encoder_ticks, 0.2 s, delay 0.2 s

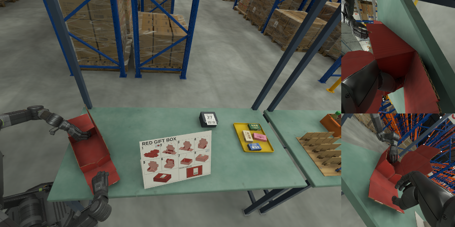R joints 47 56 -12 83 117 -86 -74, 511 -331 70, 25 41 -88, 7 90 44, 24, tips 16 29 124, 21 66 125, 4 68 125, -13 66 122, -27 68 110. L joints 64 35 -56 119 44 -66 -40, 536 54 25, 75 9 -66, 1 99 15, 0, tips 15 -41 123, 21 -54 126, 3 -51 123, -12 -49 120, -27 -50 108. Torso joints 175. Base. Camera 539 -802 1014, 45 54 -71, 82 -56 9
2587,2688,1909,2992,3381,1064,1204,24,16,29,124,21,66,125,4,68,125,-13,66,122,-27,68,110,2775,2449,1412,3401,2547,1293,1593,0,15,-41,123,21,-54,126,3,-51,123,-12,-49,120,-27,-50,108,175,0,0,2048

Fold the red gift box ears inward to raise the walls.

2580,2607,1854,3087,3338,1143,1257,0,16,39,121,21,60,124,4,63,125,-13,64,122,-27,66,110,2771,2447,1406,3392,2547,1294,1590,0,21,-78,101,19,-27,113,4,-44,120,-11,-47,119,-26,-50,108,174,0,0,2048
